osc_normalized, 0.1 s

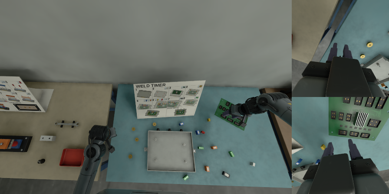R 405 -551 937, -1 1 -100, -20 -98 0, 50. L 249 220 935, 0 0 -100, 38 -93 0, 22. Base. Camera 216 2 1714, 36 1 -93, 3 -100 0

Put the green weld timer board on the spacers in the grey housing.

[0.043, -0.113, -0.020, 0.002, -0.012, -0.107, -0.06, 0.000, 0.000, 0.000, 0.000, 0.000, 0.000, 0.53, 0.000, 0.000, 0.000]
